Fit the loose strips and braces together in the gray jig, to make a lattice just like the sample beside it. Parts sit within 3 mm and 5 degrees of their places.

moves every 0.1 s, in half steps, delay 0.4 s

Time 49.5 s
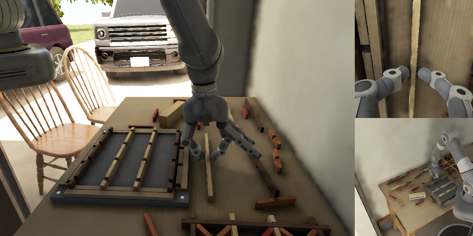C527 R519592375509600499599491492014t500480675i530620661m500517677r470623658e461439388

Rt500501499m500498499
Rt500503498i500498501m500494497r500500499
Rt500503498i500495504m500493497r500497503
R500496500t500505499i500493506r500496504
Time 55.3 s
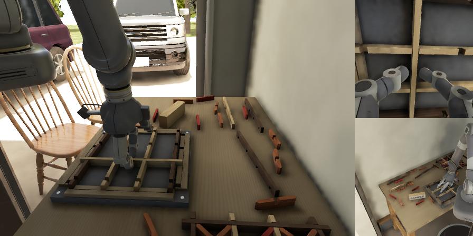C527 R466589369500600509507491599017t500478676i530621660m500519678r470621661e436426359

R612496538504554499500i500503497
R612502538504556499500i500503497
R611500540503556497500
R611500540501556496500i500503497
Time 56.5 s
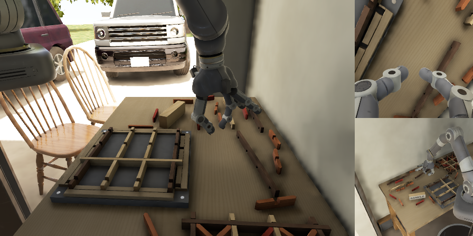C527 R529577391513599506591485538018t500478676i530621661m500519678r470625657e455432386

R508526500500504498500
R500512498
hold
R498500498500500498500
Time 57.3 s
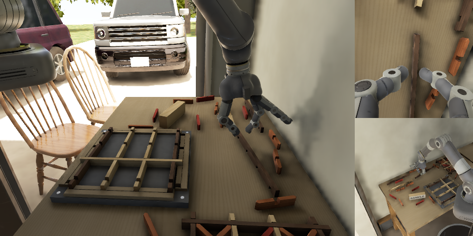C527 R548585397517599501598483508018t500478676i530625657m500519678r470625657e467446400

R503498454
R506498433
R504500434
R502500453
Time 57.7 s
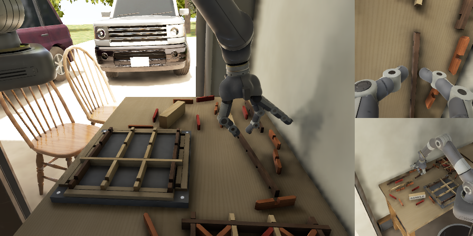C527 R548585396517598501598483508018t500478676i530625657m500519678r470625657e467446399

R501500475
R500500492
hold
hold
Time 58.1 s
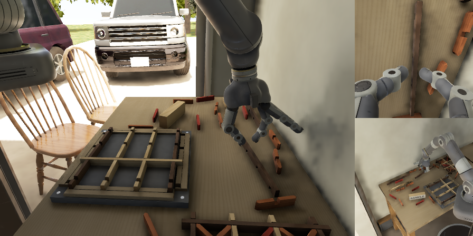C527 R548584383517598501598483507018t500478676i530625657m500519678r470625657e467447392

R509510492t500501500
R517522484m500499500
R516536486
R509540494
R502532500
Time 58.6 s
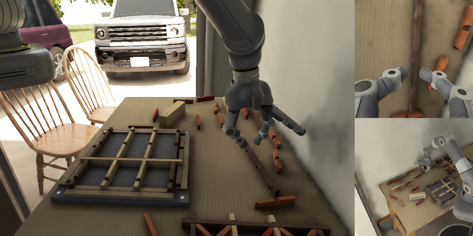C527 R549584381517598501598483507018t500478676i530625657m500519678r470625657e467447390

R502520500t500505500m500496500
R502510498t500506500
Rm500495500
R500502500t500506500m500495500
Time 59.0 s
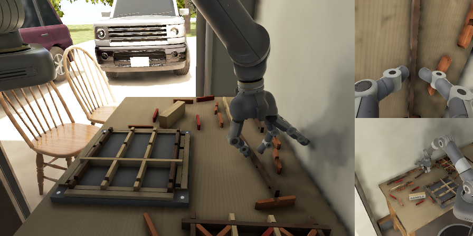C527 R551591378517598501598483507016t500479676i530625657m500519678r470624658e470454388

Rt500501499m500499499
Rt500503498i500497503m500495497r500498502
Ri500494505r500495505
R502498500t500504498i500493506m500494498r500494505
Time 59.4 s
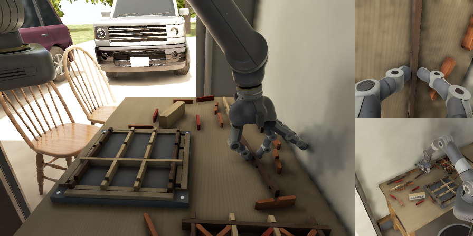C527 R552594378518598501598482507009t500484676i530625657m500515678r470624658e471455388

R500482500t500504499i500494505m500495499r500495504
R496458499500502500500i500494505r500495504
R483430495500510500500i500496503r500495504
R465414489500520500500i500499501
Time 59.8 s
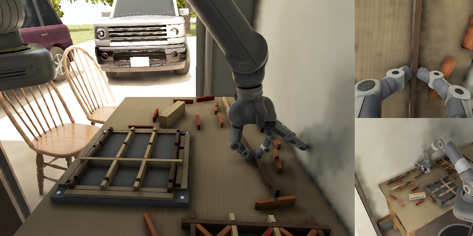C527 R552594378518598501598482507007t500484676i530623658m500514677r470623659e471455388

R432438480500538502500i500501499r500499501
R404474471500554502500t500503499
R393494467500560502500r500501499
R393498467500562502500r500502498
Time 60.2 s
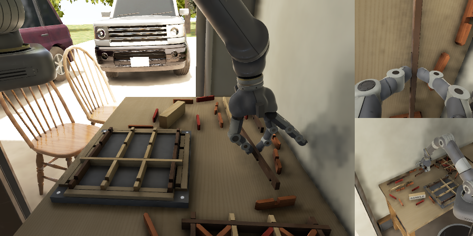C527 R551588378518598501598482506006t500485676i530616665m500514678r470616664e468449389

R393500467498562502500
R393500467498560502500t500504499r500503498
R393500467500562502500i500503498
R393500465500562502500
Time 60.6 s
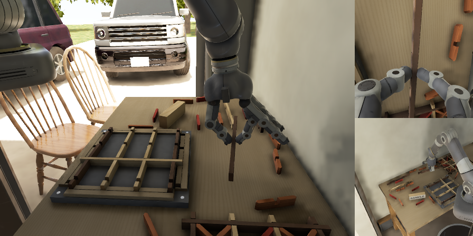C527 R531577372517598495593482468006t500485676i530613667m500514678r470615666e458434394

R393502465498562502500i500502498
R393502465498562502500
R393500467500560502500
R395502467500560502500i500496502
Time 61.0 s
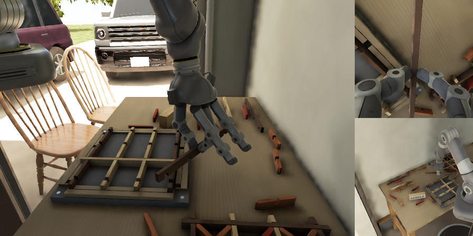C527 R507577364512598488568483429006t500485676i530613667m500514678r470614666e451427400

R403508467500556502500i500495504
R419518474500546502500i500494504
R448526484498528502500
R478528492498512502500i500499500
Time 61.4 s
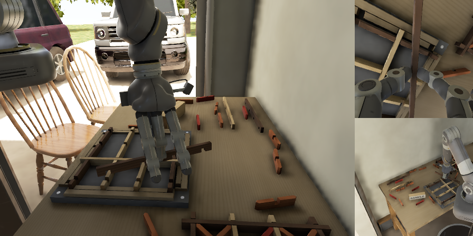C527 R486577358506599484533483407006t500485676i530615665m500515678r470615665e446422402

R496518499i500499500
Ri500501499
hold
hold
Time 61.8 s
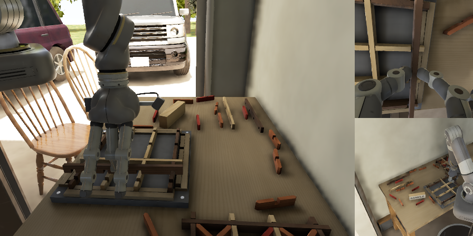C527 R466580351499599484495484401006t500485676i530609669m500515678r470615665e446422398

R500502500504500499500
R498506498508498498500
R497506497
R500508498504500501500
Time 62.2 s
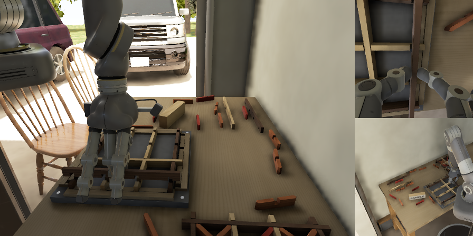C527 R465583351498599483492483402006t500485676i530608669m500515678r470615665e448424397

R500512502504500501500
R498516500
R498512498
R500508500
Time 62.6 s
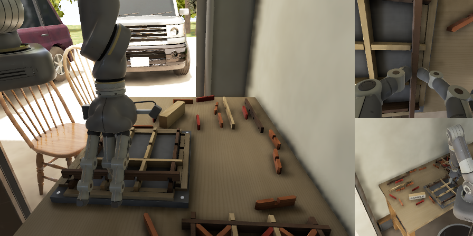C527 R464584350499599486493486401006t500485676i530609669m500515678r470615665e447424392

R504506499
R506504499
R504506499
R500506500
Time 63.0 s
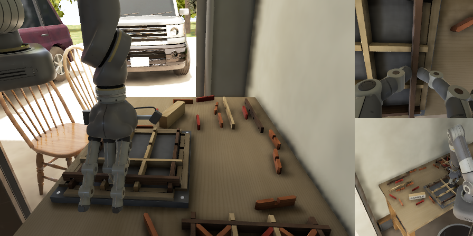C527 R464587351498599488493488401006t500485676i530609669m500515678r470615665e449425389

R498508500
R498508500t500502499i500501499m500496499r500501499
R500506500t500501500i500501500m500499500
Rt500499500i500499500m500501500r500501500
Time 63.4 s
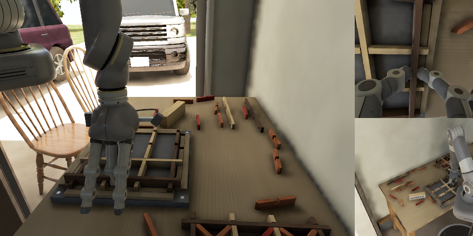C527 R465588351498599488493488401006t500485676i530609669m500515678r470615665e450426388

R500502500t500498500i500499501m500502500r500501499
Rt500497500m500504500
Rt500495500m500505500
Rt500495499i500508495m500506500r500505496
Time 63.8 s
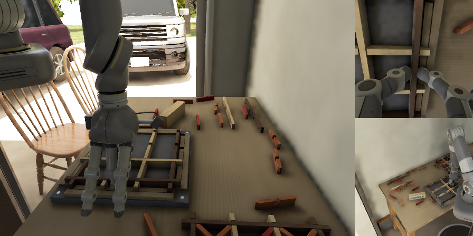C527 R465589351498599488493488401007t500485676i530610668m500515678r470614666e450427387

Ri500511492m500506500r500507494
R500492500i500512491m500505501r500508494
R500478500t500499500i500508493m500501501r500506495
R498468500i500505495m500498500
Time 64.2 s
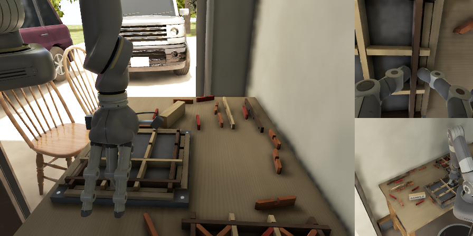C527 R465590351498599488493488401012t500482677i530609669m500517678r470615665e451427387

R500466500i500503497m500497500r500502498
R500476500
R500490500
R500498500m500499500
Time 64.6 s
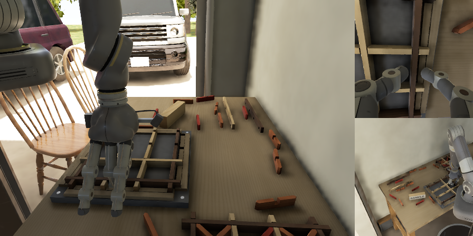C527 R465587350498599488493488401021t500478676i530621660m500523678r470623659e449426388

hold
hold
Rt500498501i500499501m500502501r500499501
Rt500482506i500492507m500518505r500492507
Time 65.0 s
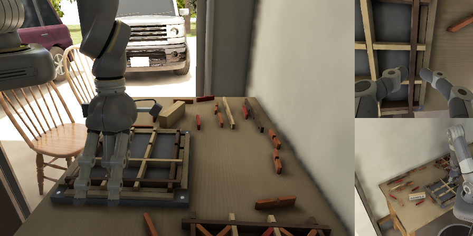C527 R465582351498599488493488401019t500478676i530624657m500520678r470624657e446423392

Rt500457507i500480514m500543506r500480514
Rt500438501i500472518m500548503r500471518
Rt500445495i500474515m500546497r500475514
Rt500464492m500531494r500484508
Rm500522494
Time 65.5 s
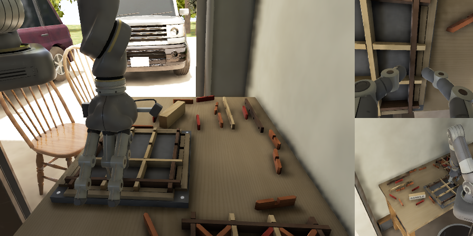C527 R465582351498599488493488401036t500470679i530620661m500529682r470620661e446423392

Ri500497501
hold
R500492500t500506499i500492500m500493499r500491500
R500478502t500511500i500488500m500488500r500487501
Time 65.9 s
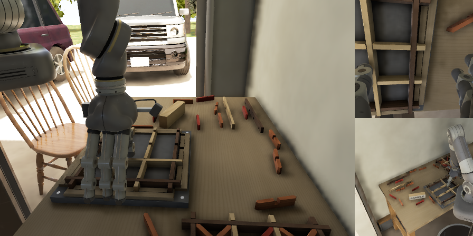C527 R465582351498599488493488401147t500412678i530592678m500582681r470593677e446423392

R512472516500494500500t500511500i500489500m500489500r500488500
R538480543498484500500t500509499i500490499m500489499r500489499
R561490567496476501500t500507499i500489499m500489499r500489499
R570498579496472499500t500506500i500489500m500489500r500489500
